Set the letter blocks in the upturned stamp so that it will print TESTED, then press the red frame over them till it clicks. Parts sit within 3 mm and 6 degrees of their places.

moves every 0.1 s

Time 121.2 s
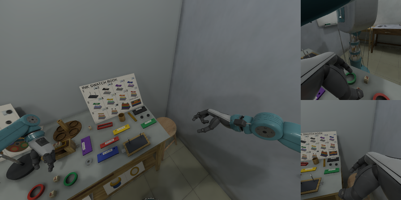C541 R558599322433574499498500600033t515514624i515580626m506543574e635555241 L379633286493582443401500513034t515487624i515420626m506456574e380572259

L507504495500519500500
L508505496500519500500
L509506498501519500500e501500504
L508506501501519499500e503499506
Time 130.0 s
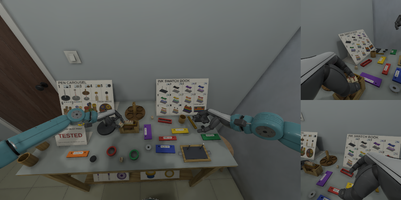C541 R559599322433574499498500600033t515514624i515580626m506543574e637554239 L457621340558581487452521415009t516471624i515440626m507456563e386574266

B501506511
hold
hold
hold
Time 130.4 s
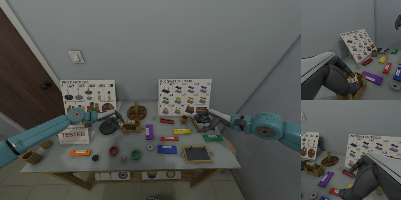C541 R558599322433574499498500600033t515514624i515580626m506543574e635554241 L457621340558581487452521415009t516471624i515440626m507456563e384574265

hold
Lt500487497i503515495m500499499
hold
hold
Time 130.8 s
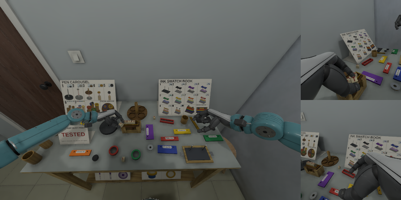C541 R558599322433574499499500600033t515514624i515580626m506543574e635554241 L457621340558581487452521415009t515472624i516440626m507455563e385574265

L509502506500493500500
L517503512501487500500
L521503513502485500500
L520502511502486500500t502486496
